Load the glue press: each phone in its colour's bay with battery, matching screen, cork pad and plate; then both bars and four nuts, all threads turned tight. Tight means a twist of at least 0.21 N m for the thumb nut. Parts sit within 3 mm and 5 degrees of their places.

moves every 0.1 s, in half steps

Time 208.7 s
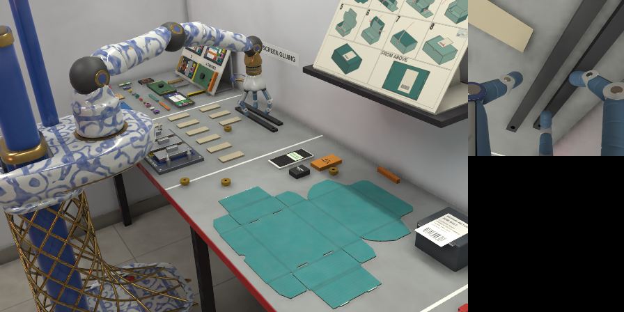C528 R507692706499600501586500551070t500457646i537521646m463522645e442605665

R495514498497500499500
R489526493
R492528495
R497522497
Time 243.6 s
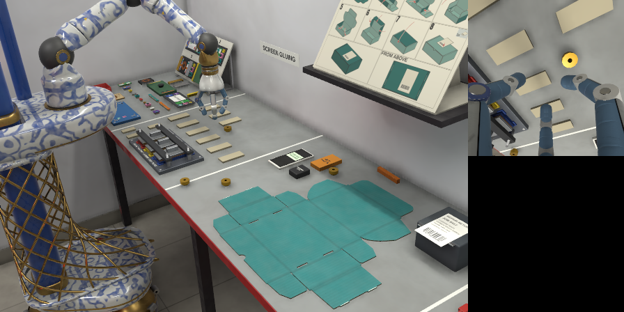C528 R471679678500600498594499466050t500463647i527516647m473516646e407574707

R536504523500428500500t500502499i496498499m504498499
R535510521500434500500t500503499i492495498m508495498
R530518519500442500500t500504500i499500500m501500500
R524528515500450500500t500505500i498499500m502499500
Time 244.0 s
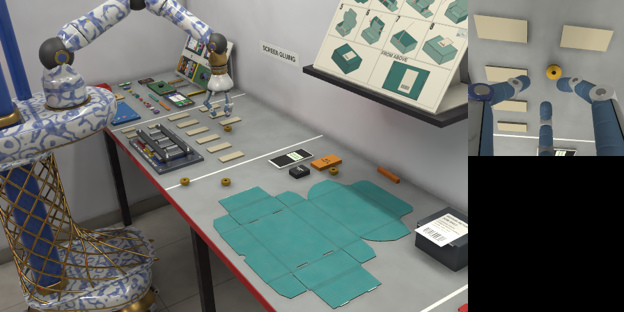C528 R478682682500600498599500516037t500469646i521512645m479512645e411577703

R517534511500460500500t500500501i503502501m497502501
R509538507500478500500t500501500i501500500m499500500
R503534503i502501501m498501501
R502520499
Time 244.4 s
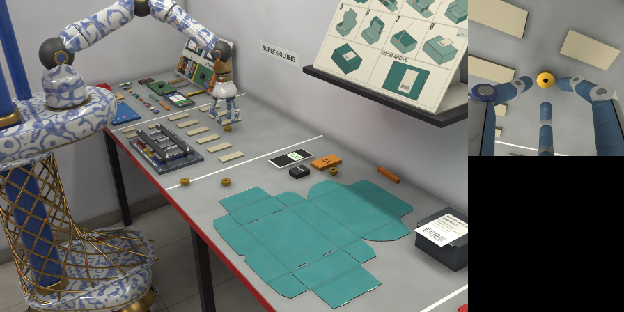C528 R480690684500600498594500535038t500471646i523513646m477513646e414583702

hold
hold
R498502501
R496516501502500499500e503510503
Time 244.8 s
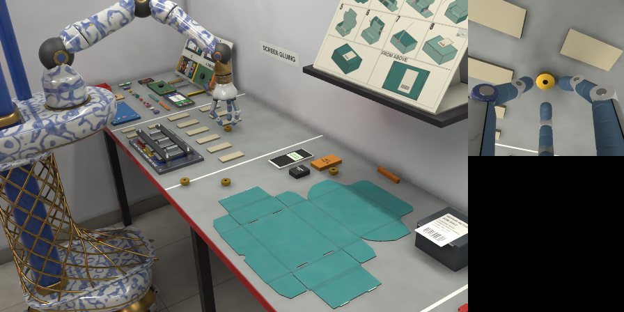C528 R481691684501600498594500534039t500472646i524514647m476514647e415583702

R496528501504500501500e506516500
R497530499
R497524499
R497514499
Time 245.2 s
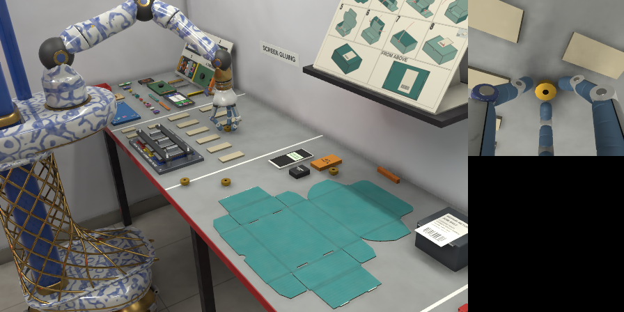C528 R480696684500600500594500534039t500472646i524514647m476514647e416586702

hold
hold
Rt500502500i497498500m503498500
Rt500508500i495497500m505497500
R500500500t500510501
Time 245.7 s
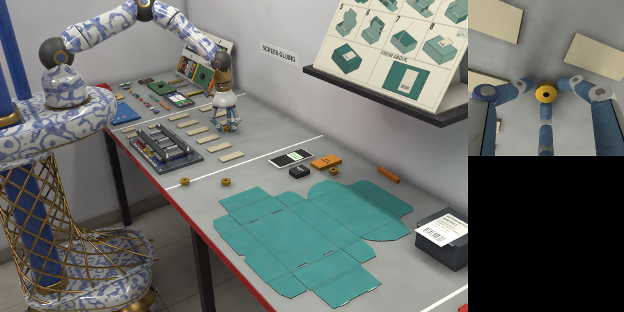C528 R480697684500600500594500534037t500473646i523513647m477513647e416587702

Rt500504500i495497500m505497500
Ri498499499m502499499
Rt500503498i494497497m506497497
Rt500506497i491495496m509495496
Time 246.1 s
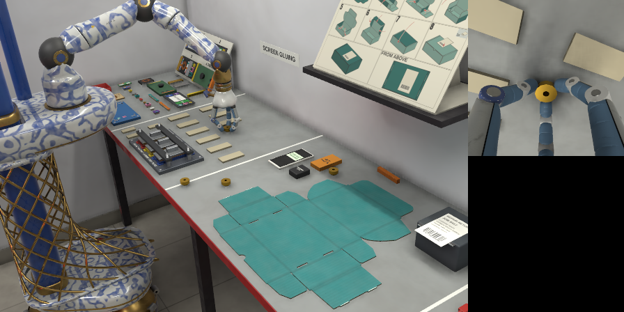C528 R480697684500600500594500534027t500478647i519511647m481511647e416587702

R500500500t500505498i493496497m507496497
Rt500505498i493496497m507496497
Ri493496497m507496497
Rt500506498
R500494500i492496497m508496497
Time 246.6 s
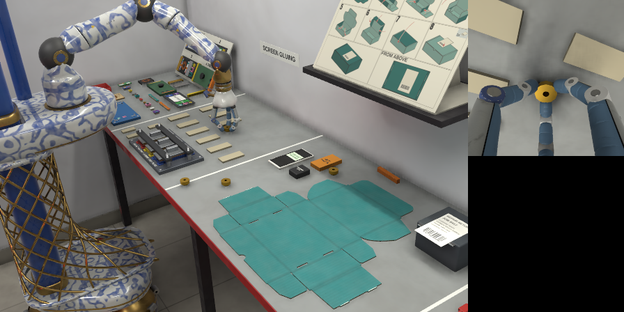C528 R480697684500600500594500534024t500480646i518510646m482510646e416587702

R500472500
R498444501500496500500i492495496m508495496
R485424499500470500500
R470418498500440500500t500507497i491495496m509495496
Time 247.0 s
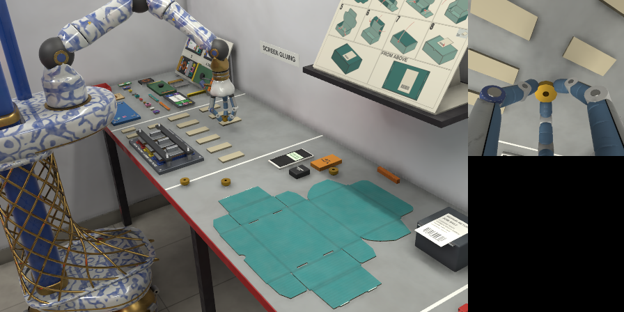C528 R478684684501600500587499549024t500480646i517510646m483510646e413579701

R450440497498418501500t500508497i490494496m510494496e462426490
R435468496499408503500e464434488
R431488497499404503500i490494495e469442479
R433496497499402503500e473448473
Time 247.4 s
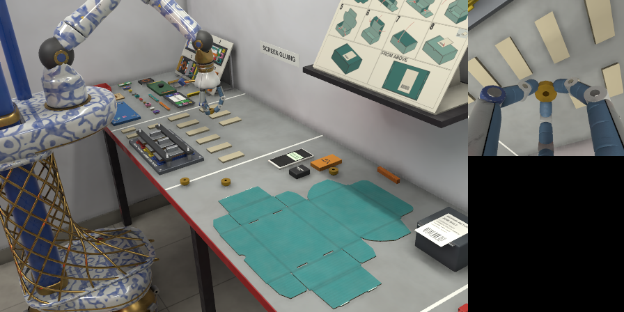C528 R464678683501600500536499593024t500480646i517510646m483510646e405563698

R437500497499402503500e477454470
R437500497498402501500e479458465
R439500496498402501500e478460463
R440498498501402502500e481466464
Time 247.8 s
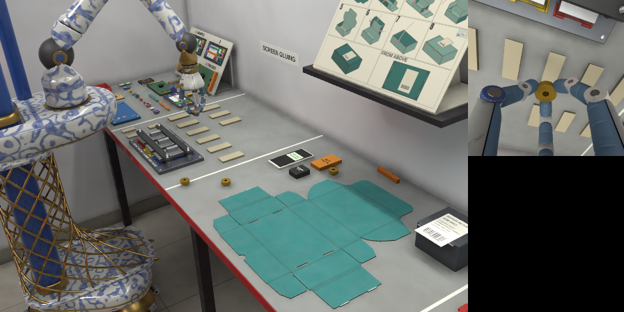C528 R450678683501600500462500593024t500480646i517510646m482510646e400553690

R439498496499404503500
R437500497499404503500
R433500497499402503500
R428500496501404502500e483470440
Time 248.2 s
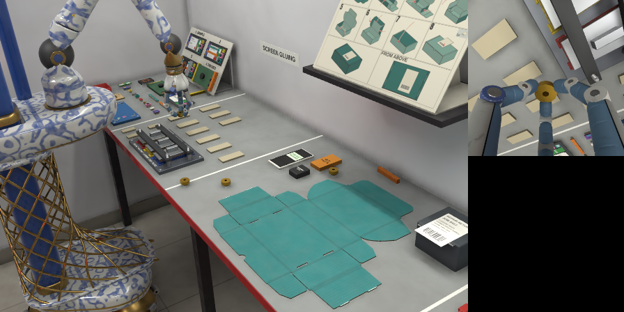C528 R436678682500600500410500543024t500480646i517510646m482510646e395546682

R420500495501406502500e481472430
R418502496501414502500e479476442
R429508498501444502500e488488466
R448514497500476500500e499496485
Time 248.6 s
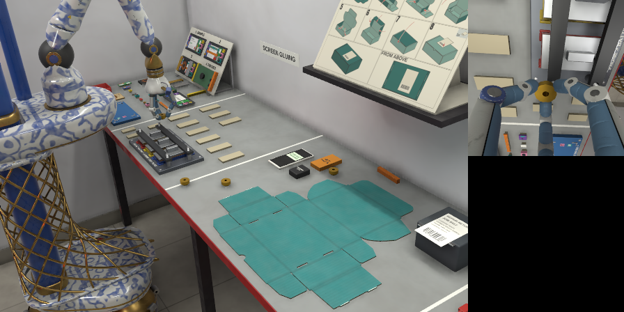C528 R420679681500600500400500492024t500480646i517510646m482510646e391541671

R474510499
R492502501501500502500
hold
hold
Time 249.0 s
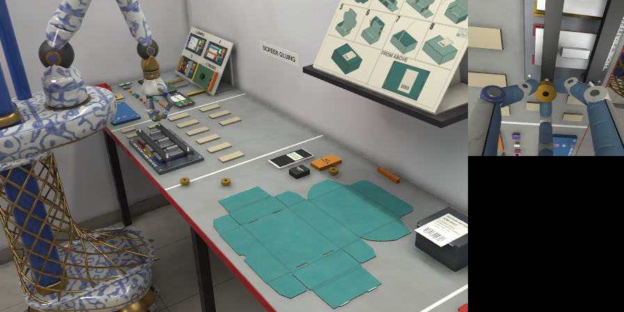C528 R417680681499600500400499490024t500480646i517510646m482510646e391541670

R499510498
R497518499
R497520499502500499500i491495496m511495495
R500516500
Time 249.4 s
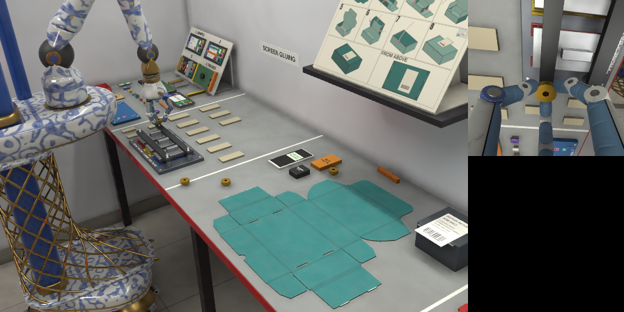C528 R417684681500600501400500490024t500480646i517510646m483510646e394543670

R500510500
hold
R499500498
hold
R499500498500508500500e501500496
